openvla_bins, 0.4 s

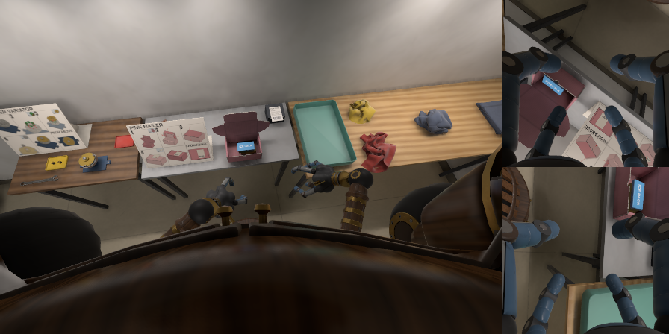R 248 54 962, -55 3 83, 45 -83 33, 96, tips 0 -58 179, 58 0 178, 0 58 178, -58 0 178. L -94 137 919, 24 -3 97, -6 100 5, 92, tips 0 56 179, 55 0 179, 0 -56 179, -55 0 179. Base. Camera 1181, 0 -37 -93

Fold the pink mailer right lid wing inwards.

128 139 155 128 128 128 125 128 128 128 128 128 128 128 128 128 128 128 128 128 139 155 128 128 128 120 128 128 128 128 128 128 128 128 128 128 128 128 128 128 128
